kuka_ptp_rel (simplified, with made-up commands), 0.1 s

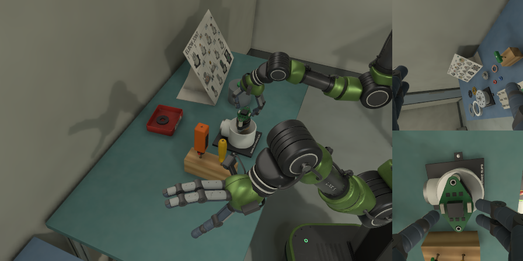R joints 4 -4 113 -16 -67 -159, 513 -280 1004, 8 -4 -100, -91 41 -9, 48, tips 0 -33 145, 12 32 146, -12 32 146. L joints 15 30 111 0 -109 0, 717 391 1312, 92 25 -32, -31 -8 -95, 126, tips 0 75 145, 12 -74 147, -12 -74 147. Torso joints 777. Base. Camera 696 751 1888, 1 -72 -70, -100 -1 0

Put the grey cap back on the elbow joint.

R: PTP_REL {A1 1.36, A2 0.27, A3 -0.52, A4 0.49, A5 0.13, A6 -0.59}
R: GRIP(58.6)
R: SET_thumb({thumb_x 0.0, thumb_y -6.5, thumb_z 0.0})
R: SET_index({index_x 0.0, index_y 6.4, index_z 0.0})
R: SET_middle({middle_x 0.0, middle_y 6.4, middle_z 0.0})
